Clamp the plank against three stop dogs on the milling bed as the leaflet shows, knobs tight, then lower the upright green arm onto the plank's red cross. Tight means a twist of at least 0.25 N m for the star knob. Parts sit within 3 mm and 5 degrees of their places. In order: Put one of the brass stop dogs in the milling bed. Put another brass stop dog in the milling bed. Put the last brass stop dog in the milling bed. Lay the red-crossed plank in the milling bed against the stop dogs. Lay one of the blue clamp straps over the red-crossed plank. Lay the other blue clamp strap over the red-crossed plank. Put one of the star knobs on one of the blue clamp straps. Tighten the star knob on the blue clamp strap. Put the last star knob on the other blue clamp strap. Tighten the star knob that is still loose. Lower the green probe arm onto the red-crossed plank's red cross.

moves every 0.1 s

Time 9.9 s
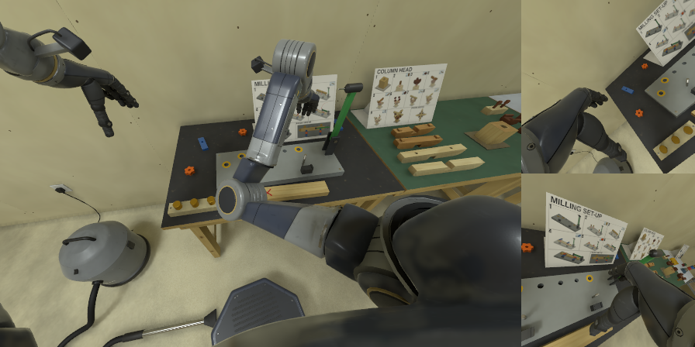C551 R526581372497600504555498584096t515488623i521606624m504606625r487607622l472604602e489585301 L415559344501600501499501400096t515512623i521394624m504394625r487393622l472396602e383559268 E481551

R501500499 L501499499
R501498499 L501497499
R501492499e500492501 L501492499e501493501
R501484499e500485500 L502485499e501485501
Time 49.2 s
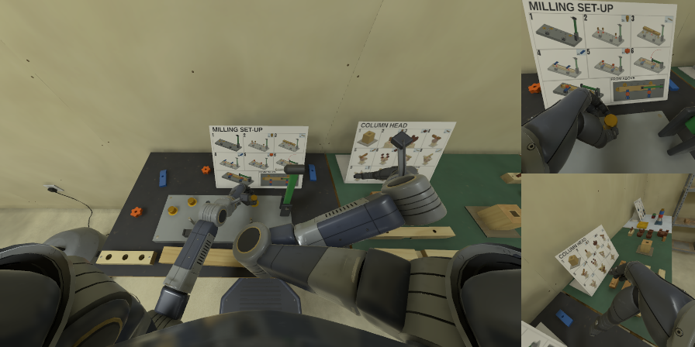C554 R584601324489577563599500517096t515488623i521606624m504606625r487607622l472604602e498601272 L492666337559580511515502401012t516473624i515436625m506455563r490457556l478458551e440629231 E500554

L501512499
L500513499t501479494
L500511499
L500508499
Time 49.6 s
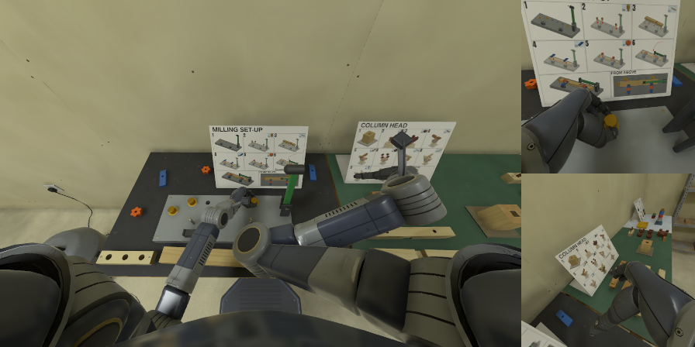C554 R584601324489577563599500517096t515488623i521606624m504606625r487607622l472604602e498601272 L492671337559580511515502401012t515473624i515436625m506455563r490457556l478458551e440629231 E500554

L500505499
L500502499
hold
hold
L500500499t501489498i501511497
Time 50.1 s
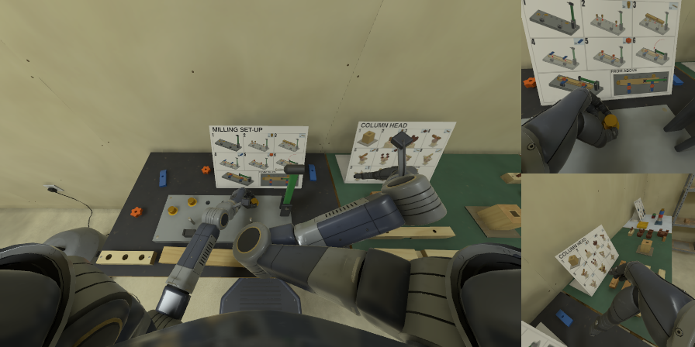C554 R584601324489577563599500517096t515488623i521606624m504606625r487607622l472604602e498601272 L492672337559580511515502401012t515473624i515436625m506455563r490457556l478458551e440629231 E500554

Lt500499500i500501500
L500500499t500501500i500498500
Lt500503500i500497500
Lt500504500i500497500
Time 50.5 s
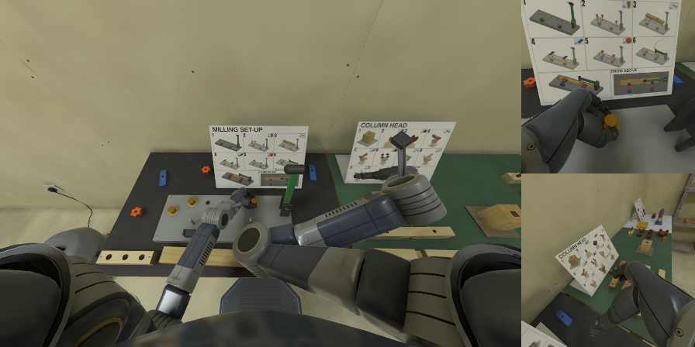C554 R584601324489577563599500517096t515488623i521606624m504606625r487607622l472604602e498601272 L492673337559580511515502401016t515475625i515434626m506455563r490457556l478458551e440629231 E500554

L500497499t500508500i500492500m500500502r500501502l500501501
L500487499t500514500i500485500m500501507r500504504l501502505
L500478499t500511500m500502508r500501505l500501503
L500474499m500501508r500501503l501502505
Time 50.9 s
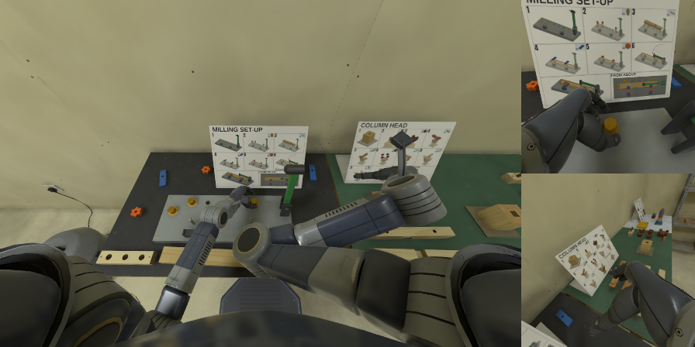C554 R584601324489577563599500517096t515488623i521606624m504606625r487607622l472604602e498601272 L492668337559580511516502401034t515487625i515421626m506456568r490459559l478460554e440629231 E500554

L500475499m500500505r500500506l500501504
L500484499
Lm500500502l501501502
Lr500500502l501500501
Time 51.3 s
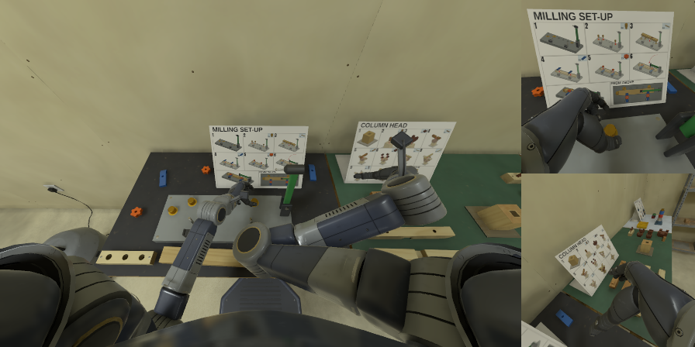C554 R584601324489577563599500517096t515488623i521606624m504606625r487607622l472604602e498601272 L491661337559580511516502401037t515489625i515418626m506457574r490460565l479461559e440629231 E500554

Ll501500501
Ll500500501
Lt500502500i501496500m500500504
Lt500509501i503488501m499498521
Lt500517500i505484500m498477542
Lt500520498i506481498m500445545
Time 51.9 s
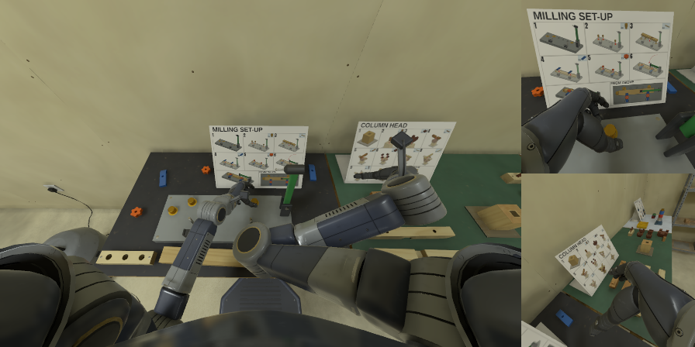C554 R584601324489577563599500517096t515488623i521606624m504606625r487607622l472604602e498601272 L491661337559580511516502401052t515498625i518407627m505455596r490460566l479461560e440629231 E500554

Lt500515498i506487498m501446530
Lm502463511
Lm501481500
hold
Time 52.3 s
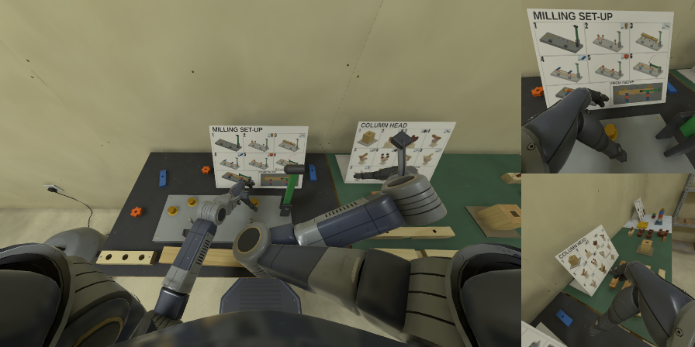C554 R584601324489577563599500517096t515488623i521606624m504606625r487607622l472604602e498601272 L491661337559580511515502401096t515512623i523395625m506400626r490460566l479461560e440629231 E500554

L501498499500501500500t500496501i500505501m500503499
L500494500500506500500t500488502i500512501m500511500
L499488500500512501500t500484501m500512500
L497481498500520501500t500487500m500512500
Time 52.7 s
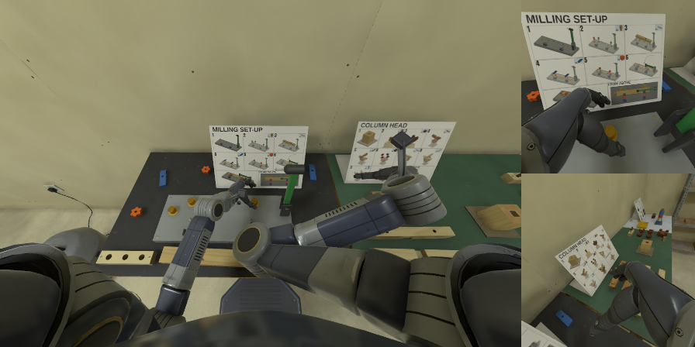C554 R584601324489577563599500517096t515488623i521606624m504606625r487607622l472604602e498601272 L491658337559580505506502400081t515502625i523407627m506405625r490460566l479461560e442630234 E500554

L496476495500526500500t500490500i500506499m500505500
L494475490500530500500i500502499m500505500
L491477486500532501500i500503500m500503500
L488481482500533501500t500499500i500499500m500501500
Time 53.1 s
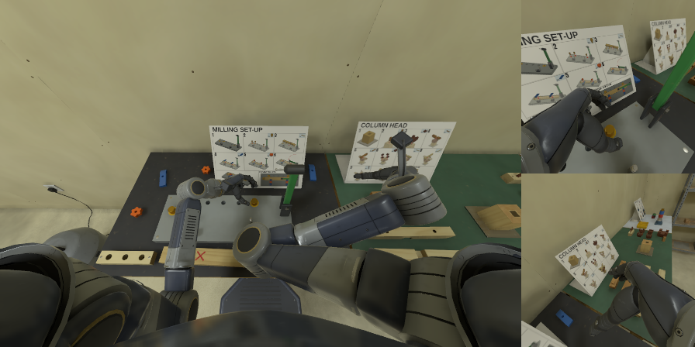C554 R584601324489577563599500517096t515488623i521606624m504606625r487607622l472604602e498601272 L488648333555581480464502407066t515492625i523411625m506412625r490460566l479461560e448631245 E500554

L486485479500533500500t500494500i500502501m500502500r500500499l500500499
L486490478500533500500t500500499i500503500r500501500l501500500
L486493478499531501500t500496500i500502500m500503500r500500499
L489496482499524501500t500490499i500506499m500507499r500500498l500499498e505495523
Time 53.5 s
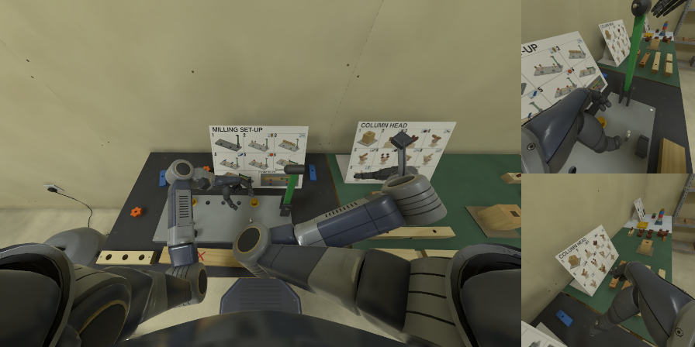C554 R584601324489577563599500517096t515488623i521606624m504606625r487607622l472604602e498601272 L482643323540581457424502435061t515490624i523414626m506414625r490460566l479461559e451629259 E500554

L493498487500517501500t500502500i500501500m500500499r500500501l500499500
L495499489500513501500m500498500r500500501l500500501
L495499490500512501500l500500501e490499508
L495499491500512501500e477499506
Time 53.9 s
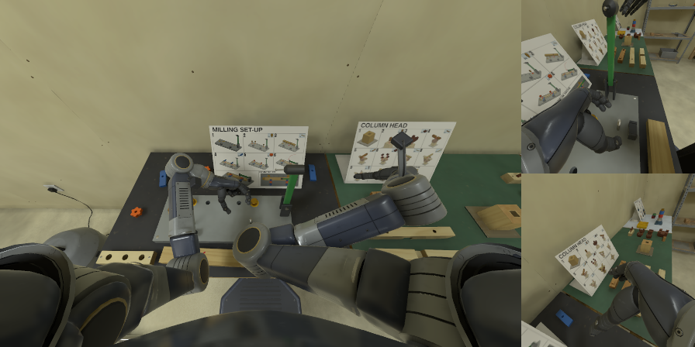C554 R584601324489577563599500517096t515488623i521606624m504606625r487607622l472604602e498601272 L478643318528582450411502454061t515491624i523415626m506414625r490460566l479461560e450629263 E500554

L494499490499512500500e470499505
L494500489500513500500e468497505
L495500488500514500500e469496505
L495500488500514500500e471494506
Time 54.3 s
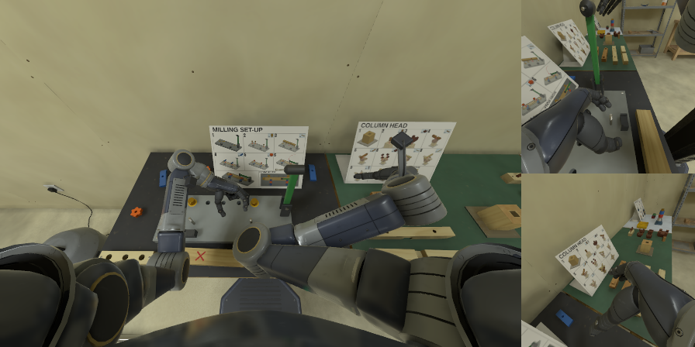C554 R584601324489577563599500517096t515488623i521606624m504606625r487607622l472604602e498601272 L475643313517582445404502472063t515492624i523415626m506414625r490460566l479460559e437627265 E500554

L494500487500515500500e471493508
L492499484500519501500e467489510
L490499480500524501500e463484513
L489501477500527500500e462480516
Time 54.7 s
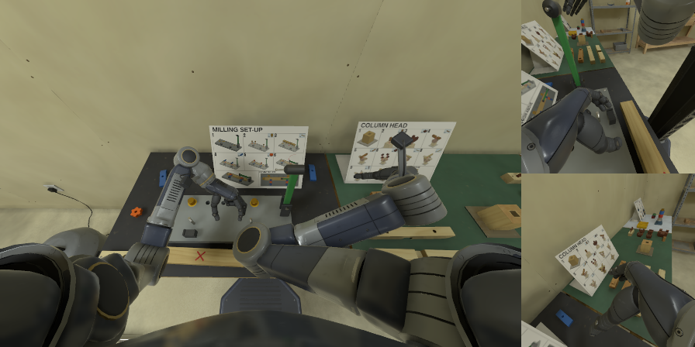C554 R584601324489577563599500517096t515488623i521606624m504606625r487607622l472604602e498601272 L471642307500582443400501501063t515492624i523415626m506414625r490460566l479460559e422623270 E500554

L488502474500530500500e464477517
L487503473500531500500e470476519
L487505473501532500500e476476519
L488509474501532500500e483478519
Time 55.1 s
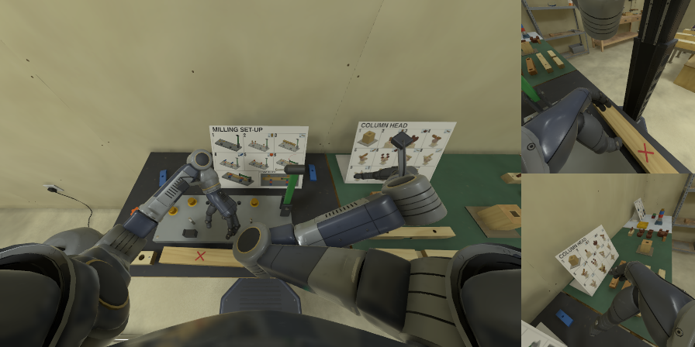C554 R584601324489577563599500517096t515488623i521606624m504606625r487607622l472604602e498601272 L464644296474583450412501547063t515492624i523415626m506414625r490460566l479460559e409613277 E500554

L489512475500532500500e487476522
L490516477500532500500e491474527
L491519479500532499500e497473530
L493523481500532499500e506473533
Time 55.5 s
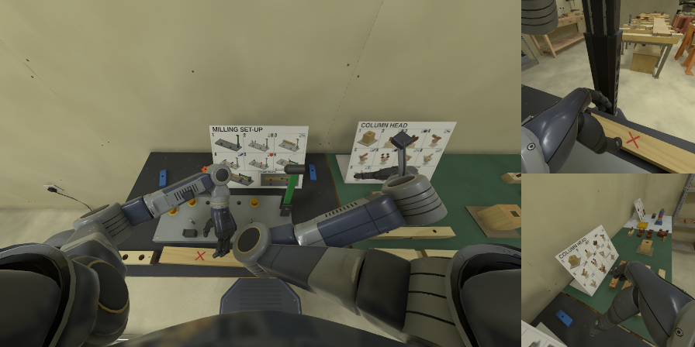C554 R584601324489577563599500517096t515488623i521606624m504606625r487607622l472604602e498601272 L458651287454583468444501583063t515492624i523415626m506414625r490460566l479460559e405601288 E500554

L494526485501532499500e516474536
L496527489501531499500e525479535
L498526492500529499500e529491525
L499523494500524499500e526502513
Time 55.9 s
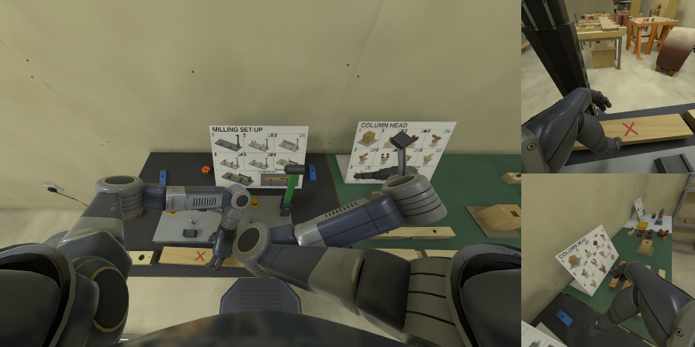C554 R584601324489577563599500517096t515488623i521606624m504606625r487607622l472604602e498601272 L455663283445583493489501599063t515492624i523415626m506414625r490460566l479460559e415593302 E500554

L500519496501516499500
L500512497501508500500
L500504499500503500500
hold
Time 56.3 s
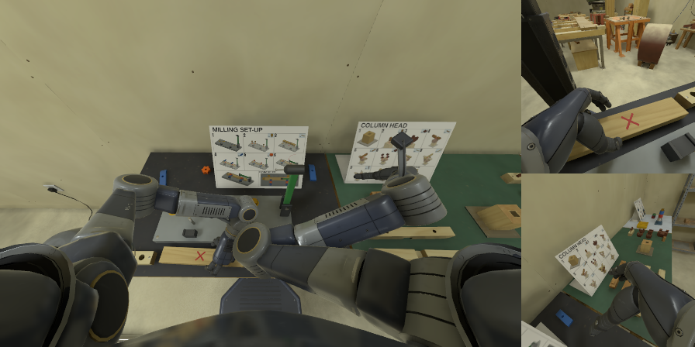C554 R584601324489577563599500517096t515488623i521606624m504606625r487607622l472604602e498601272 L455669282445584503505500600063t515492624i523415626m506414625r490460566l479460559e420595303 E500554

hold
L501501499
L502506499
L502512499501500500500
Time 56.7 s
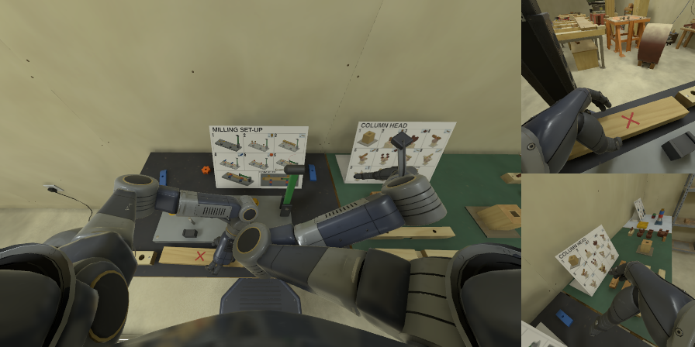C554 R584601324489577563599500517096t515488623i521606624m504606625r487607622l472604602e498601272 L455670282445584502505500600063t515492624i523415626m506414625r490460566l479460559e421596303 E500554

L502515498
L501516499
L500513499
L500508499
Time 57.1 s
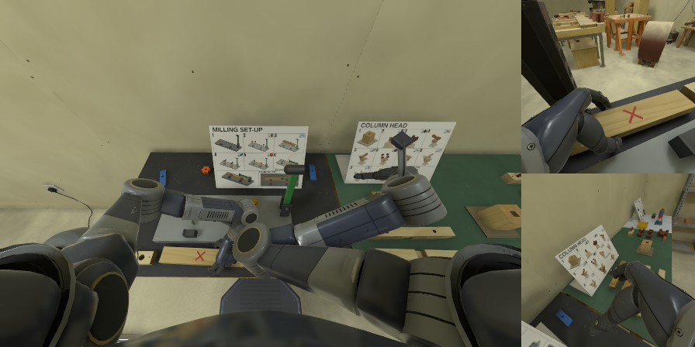C554 R584601324489577563599500517096t515488623i521606624m504606625r487607622l472604602e498601272 L455677282445584503505500600063t515492624i523415626m506414625r490460566l479460559e423599302 E500554

L500503499
hold
Ll500501501
hold
Lt500495500i500503500m500504500
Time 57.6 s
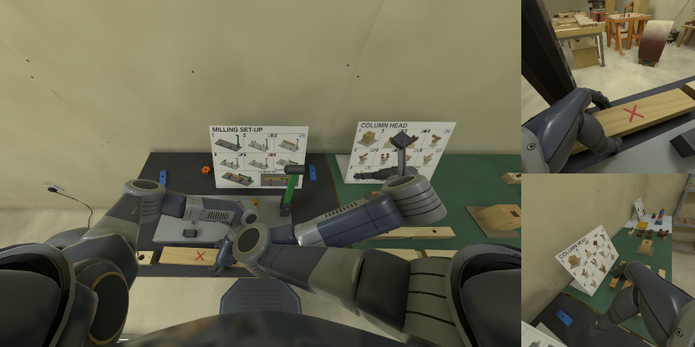C554 R584601324489577563599500517096t515488623i521606624m504606625r487607622l472604602e498601272 L455678282446584503505500600063t515492624i523415626m506414625r490460566l478461560e423599302 E500554

Lt500494500m500505500
Li500503500m500505500
Lt500496500i500504500m500505500
Lt500501500i500504500m500505500
Li500504500m501500500
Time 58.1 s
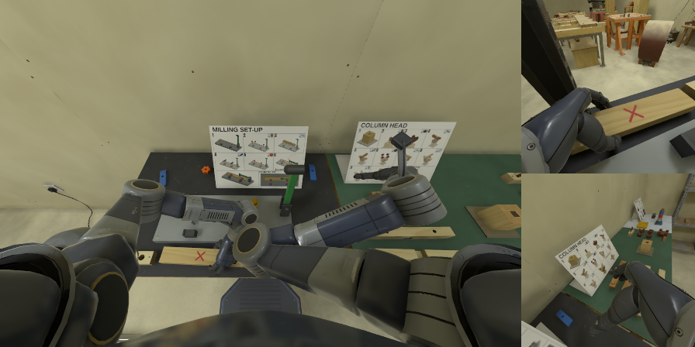C554 R584601324489577563599500517096t515488623i521606624m504606625r487607622l472604602e498601272 L455678282446584503505500600054t515489624i523419626m506420626r490460566l478461560e423599302 E500554

Lt500495499i500502499m500503499l501500499
Lt501479497i500508499m500509498r500500498l501499498
Lt502466493i499514498m499515496r500500497l501500497
Lt503463491i499517497m499517495l501500497
Lt503463490i498518497m499519495r500500497l501500497
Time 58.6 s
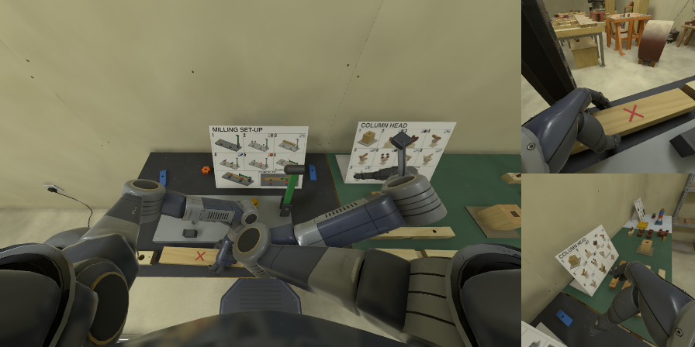C554 R584601324489577563599500517096t515488623i521606624m504606625r487607622l472604602e498601272 L455678282446584503505500600050t515486624i524421625m506421625r490460563l479461557e423599302 E500554

Li498519497r500500497
Ll500500497
Lr500500497
hold
L500499499r500499497l500499498
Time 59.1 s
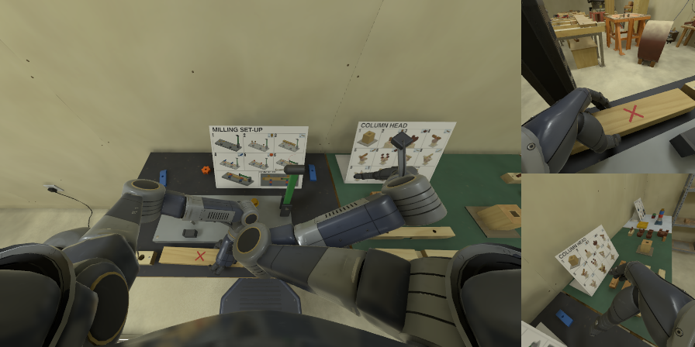C554 R584601324489577563599500517096t515488623i521606624m504606625r487607622l472604602e498601272 L455678282445584503505500600050t515486624i523421626m506421625r490460559l479461554e423599302 E500554

L500490499
L500481499500499500500
L500476500500497500500r499499498l500499499e490488504
L501474500500493500500e488488503
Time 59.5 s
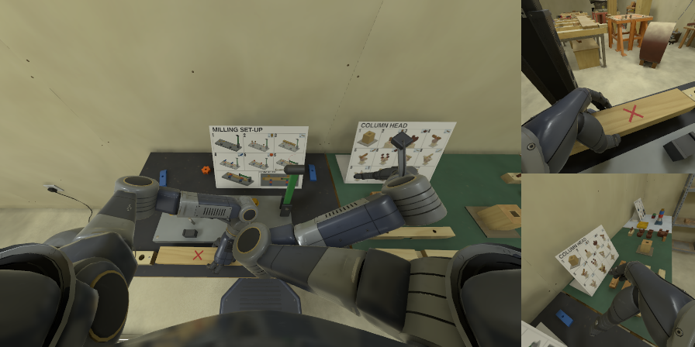C554 R584601324489577563599500517096t515488623i521606624m504606625r487607622l472604602e498601272 L455671282446584502503500600050t515485624i523421626m506421625r490459557l479460552e420596303 E500554

L501474501500488500500
L500476501500484500500r500498499l500499499
L500476501500481500500
L500475502500481500500
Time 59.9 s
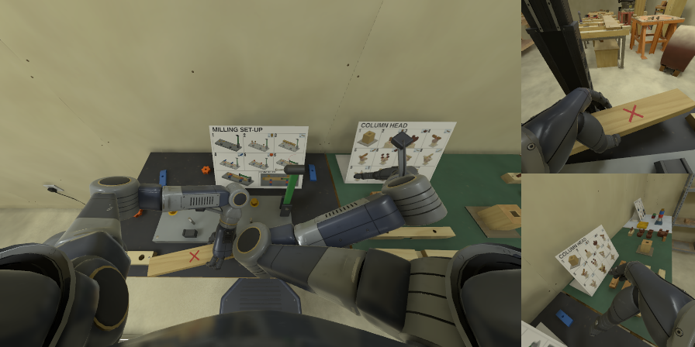C554 R584601324489577563599500517096t515488623i521606624m504606625r487607622l472604602e498601272 L455659283447584488477500597050t515485624i523421626m506421625r490457556l478458551e411593300 E500554

L500475503500481501500
L500476502500481501500e480492490
L500476503500481500500e480491490
L500476504500481500500e481492488
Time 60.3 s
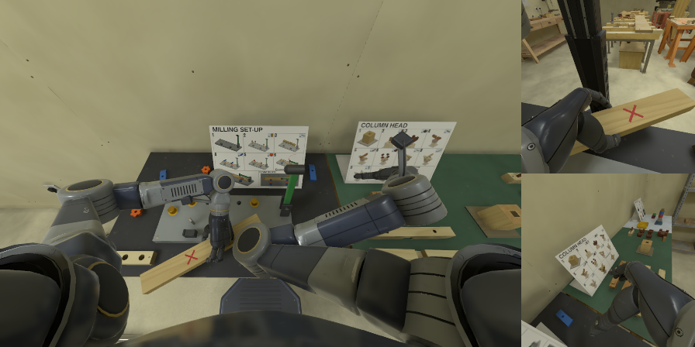C554 R584601324489577563599500517096t515488623i521606624m504606625r487607622l472604602e498601272 L455650284452584475453500588050t515485624i523421626m506421625r490457556l478458551e402589296 E500554

L500476504500481500500e482493487
L500476504500481500500
L500476504500482500500
L499476506500482501500
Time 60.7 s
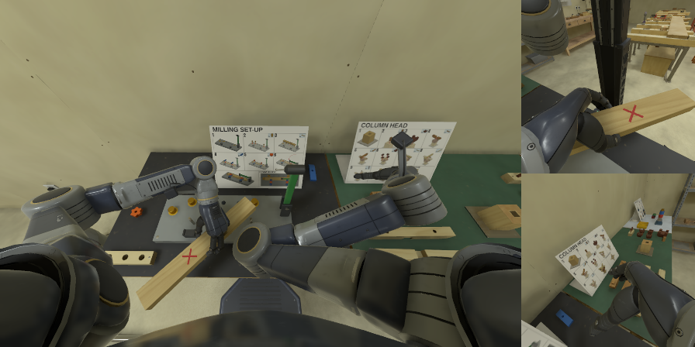C554 R584601324489577563599500517096t515488623i521606624m504606625r487607622l472604602e498601272 L456638286463584461427500568050t515485624i523421626m506421625r490457556l478458551e394586289 E500554

L500477507500481500500
R501500499 L500477507500481500500
L499477508499481500500e487491486
L500478510499481500500
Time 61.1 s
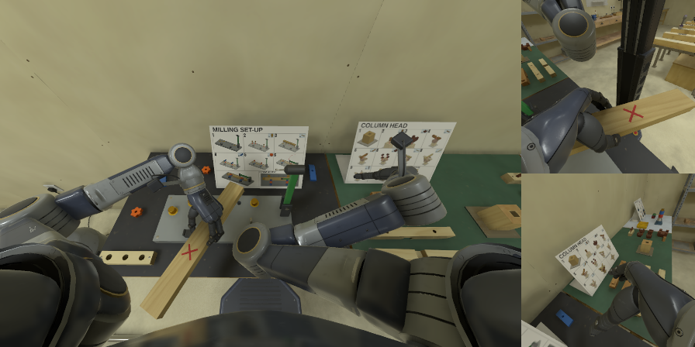C554 R584601324489577563599500517096t515488623i521606624m504606625r487607622l472604602e498601271 L456630289474584452412500547050t515485624i523421626m506421625r490457556l478458551e387584282 E500554

L500479512500481500500
L500480513500482500500
L500482516500481500500
L500485518500481500500e493494491
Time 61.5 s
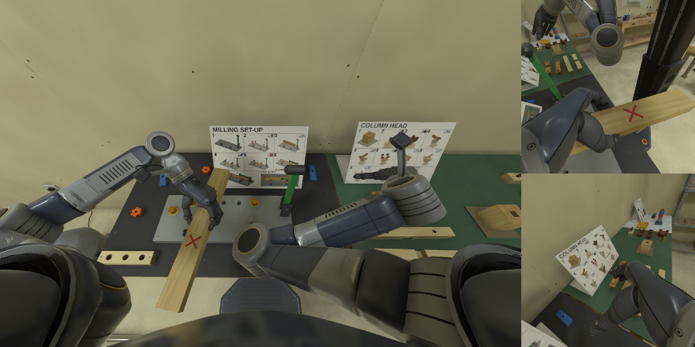C554 R584601324489577563599500517096t515488623i521606624m504606625r487607622l472604602e498601271 L456621296492584446401500516050t515485624i523421626m506421625r490457556l478458551e383582276 E500554

L500488519500481501500
L500492521500481501500
L500496522500482500500
L501499522500482500500
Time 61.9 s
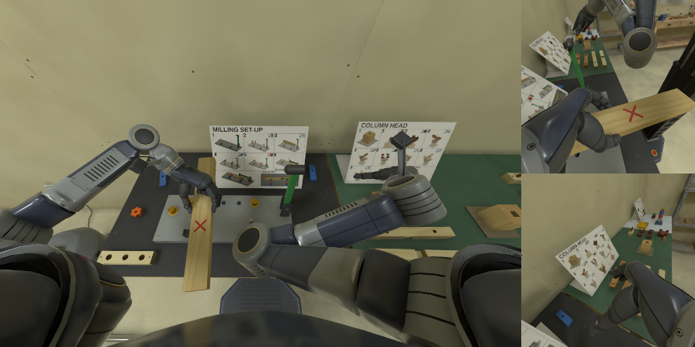C554 R584601324489577563599500517096t515488623i521606624m504606625r487607622l472604602e498601272 L456618306507584446401500487050t515485624i523421626m506421625r490457556l478458551e381581272 E500554

L501503521500481500500e498503492
L500506520501481500500e497503490
L500509519501481500500e498506489
L500512517500481500500e500508489
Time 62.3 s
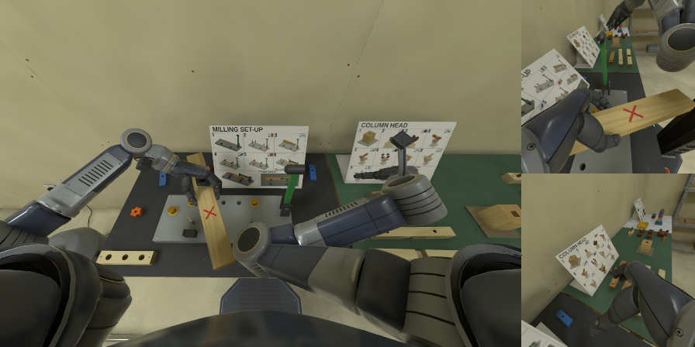C554 R584601324489577563599500517096t515488623i521606624m504606625r487607622l472604602e498601272 L457621316522584450409500459050t515485624i523421626m506421625r490457556l478458551e380583268 E500554

L500515515500481500500e500509486
L501517512501481500500e500510484
L501518510501481500500
L500519508500481500500
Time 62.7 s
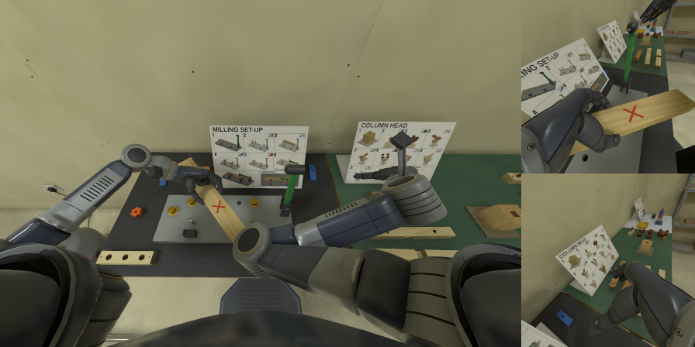C554 R584601324489577563599500517096t515488623i521606624m504606625r487607622l472604602e498601272 L457630322536584459425500434050t515485624i523421626m506421625r490457556l478458551e380588261 E500554

L500520506500481500500
L500521505501481500500
L500521504501481500500
L501521502500482501500e503508481
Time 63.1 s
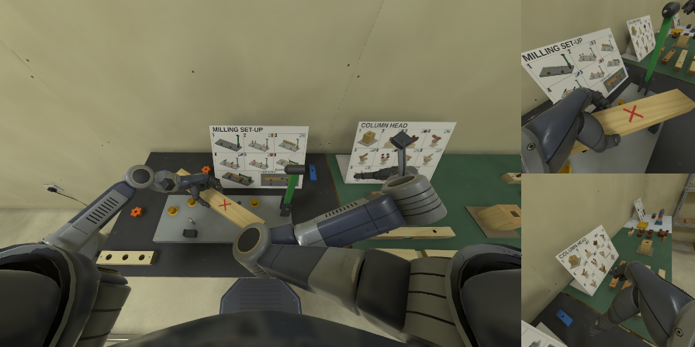C554 R584601324489577563599500517096t515488623i521606624m504606625r487607622l472604602e498601272 L457639325546584470444500417050t515485624i523421626m506421625r490457556l478458551e382594251 E500554

L500522501500481501500e503506482
L500522500500481500500
L500522500500481500500
L501521499500481501500
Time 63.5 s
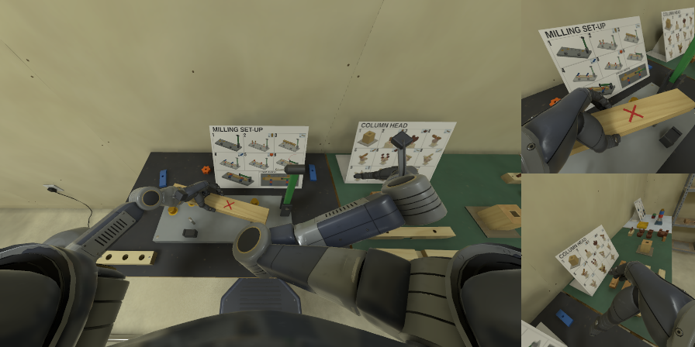C554 R584601324489577563599500517096t515488623i521606624m504606625r487607622l472604602e498601272 L457651326553584485474500403050t515485624i523421626m506421625r490457556l478458551e384598242 E500554

L500521498501482501500
L501521498501483500500e513514482
L501519498500487500500e509509490
L501515499500492500500e505504496
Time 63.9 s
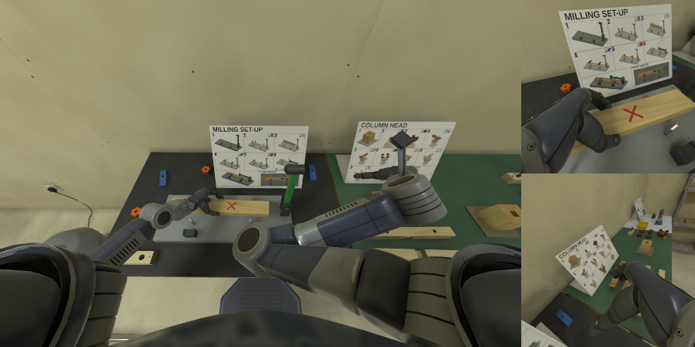C554 R584601324489577563599500516096t515488623i521606624m504606625r487607622l472604602e498601272 L457660326555584498496500400050t515485624i523421626m506421625r490457556l478458551e389603235 E500554

L501508499500496500500e502502499
L501502499e500501500
L500499499e500500501
Le500499501
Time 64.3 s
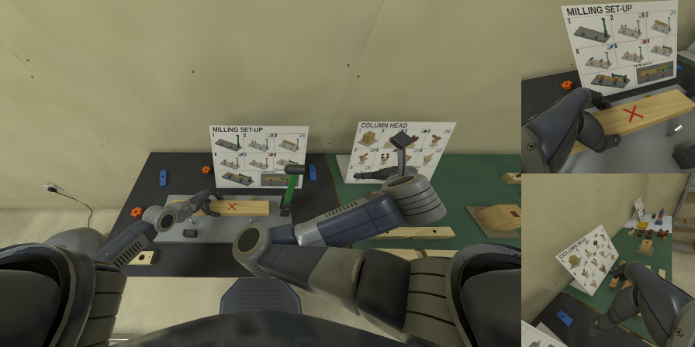C554 R584601324489577563599500517096t515488623i521606624m504606625r487607622l472604602e498601272 L457662326555584499498500400050t515485624i523421626m506421625r490457556l478458551e389604234 E500554

hold
hold
hold
L502503499500500501500
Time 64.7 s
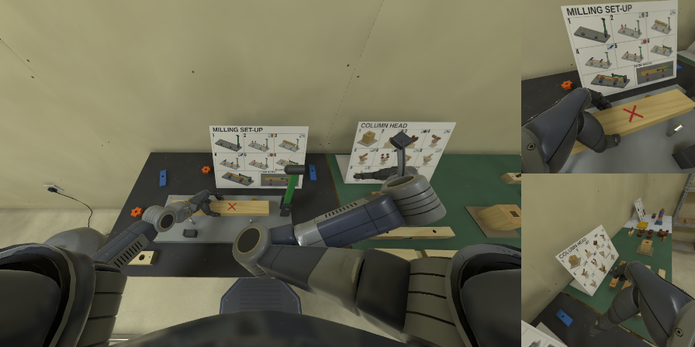C554 R584602324489577563599500517096t515488623i521606624m504606625r487607622l472604602e498601272 L457662326555584499498500400050t515485624i523421626m506421625r490457556l478458551e389604234 E500554

L503507500
L502511500
L501512500
L500512499
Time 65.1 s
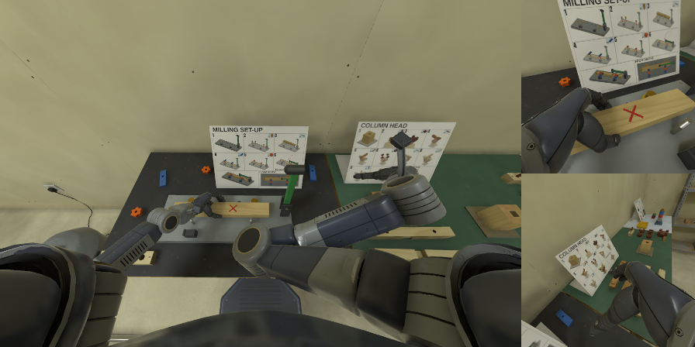C554 R584602324489577563599500517096t515488623i521606624m504606625r487607622l472604602e498601272 L457668327554584499498500400050t515485624i523421626m506421625r490457556l478458551e390605235 E500554

L500509499
L500505500
L499501501
L498499502
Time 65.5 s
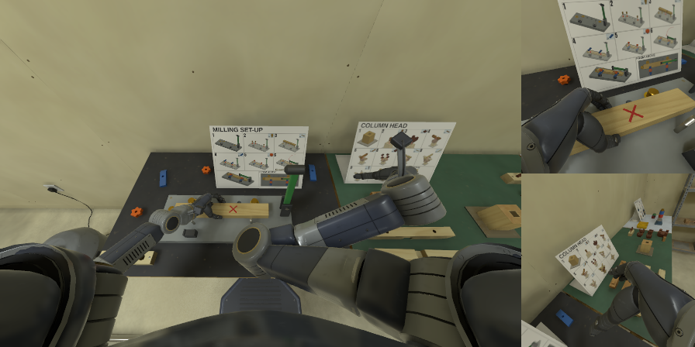C554 R584601324489577563599500517096t515488623i521606624m504606625r487607622l472604602e498601272 L457670327554584499498500400050t515485624i523421626m506421625r490457556l478458551e390605237 E500554

L498499501
L499499500
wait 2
L500500500t501481497i500509499m500510498
Lt499500500i500500501m500501500
L500500499t500501500i500498500m500498500
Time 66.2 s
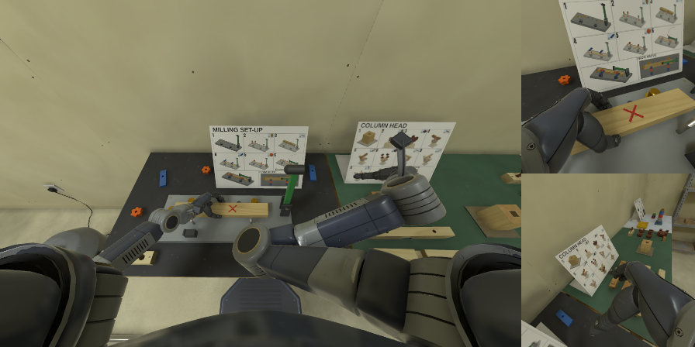C554 R584602324489577563599500517096t515488623i521606624m504606625r487607622l472604602e498601272 L456670328554584499498500400051t515487624i523420626m506420625r490457556l478458551e390605238 E500554

Lt500502500i500497500m500497500
Lt500503500i500496500m500496500
L501497499t500508500i500493500m500493500r500501502l500501501
L501487499t500506500i500496500m500496500r500503503l501503503
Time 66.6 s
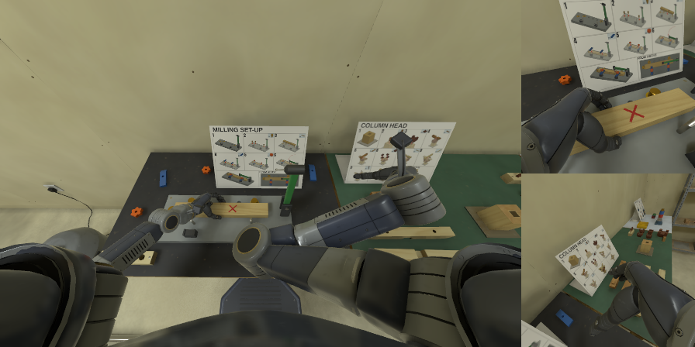C554 R584602324489577563599500517096t515488623i521606624m504606625r487607622l472604602e498601272 L456670328554584499498500400058t515490625i523417626m506417626r490457556l478458551e390605237 E500554

L501478499t500503500r500502506l501502505
L501474499t500499500m500501500r500501504
L501475499t500498500r500500503l500500502
L501484499r500500502l500499503
